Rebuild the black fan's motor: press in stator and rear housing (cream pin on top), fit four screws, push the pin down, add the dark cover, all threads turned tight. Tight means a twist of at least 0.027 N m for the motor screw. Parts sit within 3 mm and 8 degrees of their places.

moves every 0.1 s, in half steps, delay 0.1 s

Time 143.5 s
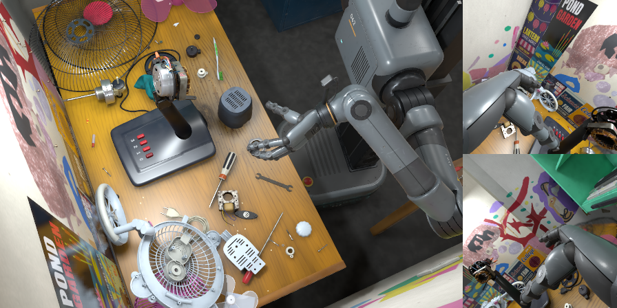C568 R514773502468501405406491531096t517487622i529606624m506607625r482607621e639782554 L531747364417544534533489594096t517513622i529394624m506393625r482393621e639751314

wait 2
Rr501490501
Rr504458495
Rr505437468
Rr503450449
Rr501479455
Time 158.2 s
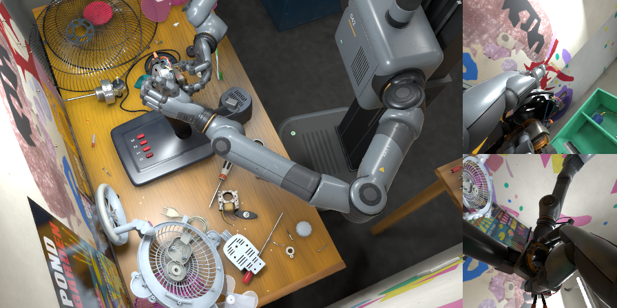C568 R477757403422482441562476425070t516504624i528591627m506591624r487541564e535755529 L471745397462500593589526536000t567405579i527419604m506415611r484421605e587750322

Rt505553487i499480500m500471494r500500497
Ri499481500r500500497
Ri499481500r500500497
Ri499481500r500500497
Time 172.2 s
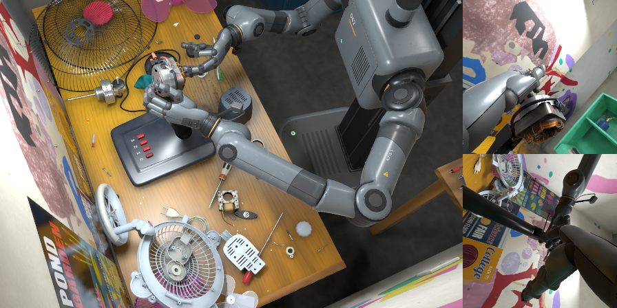C568 R479776431401512496501475403096t517490623i529603624m506603624r487540566e578825502 L473744392457499590587526542000t567405579i527419605m506416611r484421606e591754320

R441558527531518449500e421468484
R438556525533506445500e411456485
R436554520532494444500
R432550520527484444500
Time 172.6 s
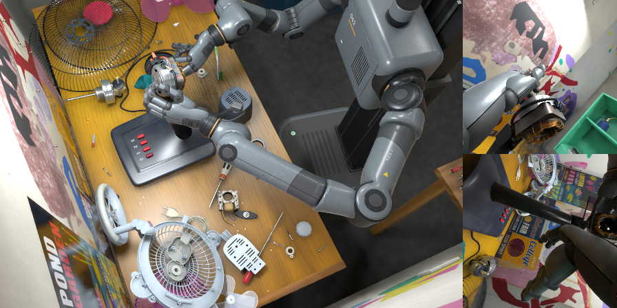C568 R467790438413547513486501401096t517490623i529603624m506603624r487540566e560816500 L472744392457499590587526542000t567405579i527419605m506416611r484421606e591754320

R429546520520476444500
R428540519512470449500
R431532517504466455500
R437526515498466461500
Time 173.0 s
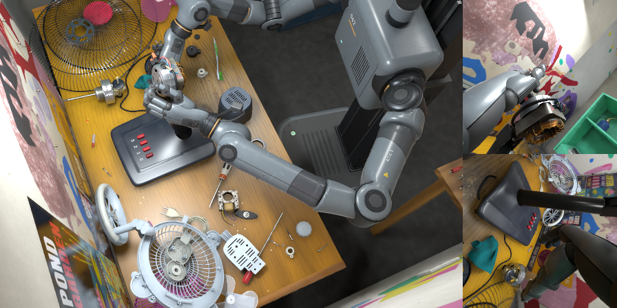C568 R452801442435576506509515402096t517490623i529603624m506603624r487540566e542800497 L472744392457499590587526542000t567405579i527419605m506416611r484421606e591754320

R446522512495470466500
R456518511494476475500
R475512506495486485500
hold
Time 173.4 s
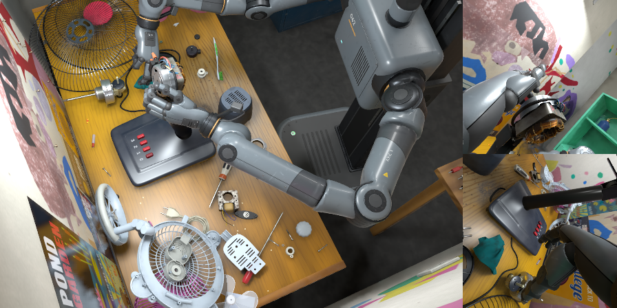C568 R442805443454588490532506405096t517490623i529603624m506603624r487540566e532783493 L472744392457499590587526542000t567405579i527419605m506416611r484421606e591754320

R499502502
hold
hold
L502500501 B501500500
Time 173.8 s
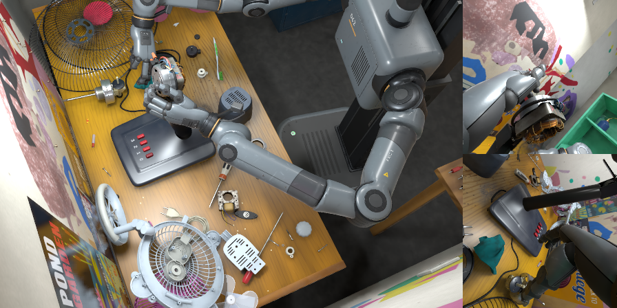C568 R442805444455589490532506406096t517490623i529603624m506603624r487540566e532783493 L472744392457499590587526542000t567405579i527419605m506416611r484421606e591754320

L508500502 B503500500
L512500503 B506500500
L515502502 B508500500
L517502503 B510500500
